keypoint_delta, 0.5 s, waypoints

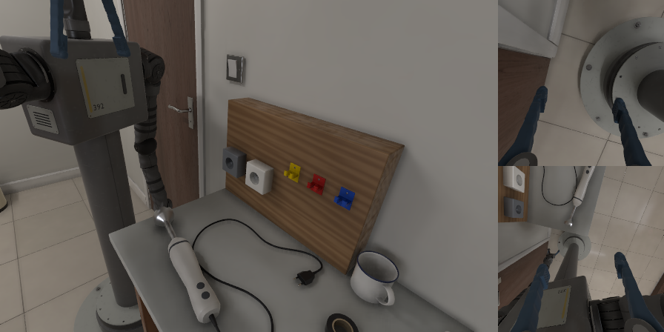R -312 45 556, 0 100 0, -42 0 -91, 124. L -366 1054 1041, 11 99 -4, -64 4 -77, 124. Camera 1338, 3 46 89, 100 -7 0

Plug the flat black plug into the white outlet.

R524524490518496486497504521
